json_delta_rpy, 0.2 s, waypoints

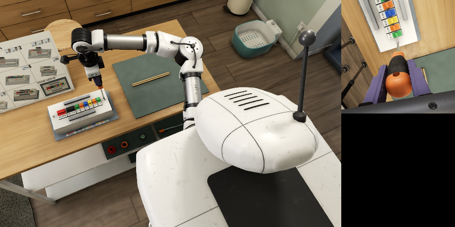R 697 214 245, 0 -2 -100, 100 -6 1, 31. Base. Camera 74 230 1118, 38 -24 -89, -40 -91 8

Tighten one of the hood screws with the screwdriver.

{"arm": {"position": {"x": -2.1, "y": 0.0, "z": -1.5}, "rotation": {"roll": -0.2, "pitch": 0.0, "yaw": 21.5}, "grip": 0.19}, "base": {"forward": -0.1, "left": 0.0, "turn_left": 0.0}}
